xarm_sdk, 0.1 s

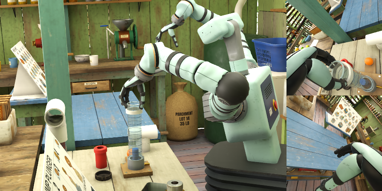R 493 -277 362, 0 0 -100, 100 0 0, 81, tips 13 -10 103, 18 89 104, 3 90 105. L 357 376 241, 0 -1 -100, -99 14 0, 40, tips 13 -13 105, 18 -66 105, 3 -65 105. Base. Camera -259 1609 601, 41 -88 -23, -91 -42 -4
right.set_servo_cartesian([492.8, -277.3, 361.8, -179.9, 0.0, 90.0])
right.set_gripper_position(850)
right.move_thumb(12.6, -10.3, 103.3)
right.move_index(17.8, 89.0, 104.3)
right.move_middle(3.4, 89.6, 105.3)
left.set_servo_cartesian([357.3, 376.0, 240.9, -179.8, -0.3, -98.2])
left.set_gripper_position(427)
left.move_thumb(12.9, -12.6, 104.6)
left.move_index(17.6, -66.0, 105.2)
left.move_middle(2.8, -65.4, 105.3)
base.move(0.0, 0.0, 0.0)

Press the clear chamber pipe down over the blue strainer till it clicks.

right.set_servo_cartesian([492.8, -277.3, 361.8, -179.9, -0.1, 90.0])
left.set_servo_cartesian([359.0, 375.0, 231.2, -179.8, -0.3, -98.2])
left.set_gripper_position(271)
left.move_thumb(14.8, -39.6, 97.8)
left.move_index(17.1, -47.4, 101.1)
left.move_middle(3.4, -55.3, 102.9)
base.move(0.1, 0.0, 0.0)
